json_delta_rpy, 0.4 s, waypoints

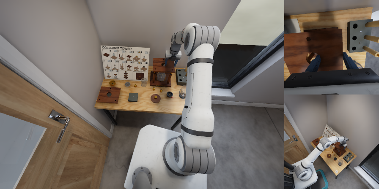R 711 130 197, 0 0 -100, 20 -98 0, 66. Camera -11 169 844, 50 14 -86, 27 -96 0

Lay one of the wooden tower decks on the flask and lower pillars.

{"arm": {"position": {"x": -1.2, "y": 0.0, "z": -5.1}, "rotation": {"roll": 0.0, "pitch": 0.0, "yaw": -0.5}, "grip": 0.54}}
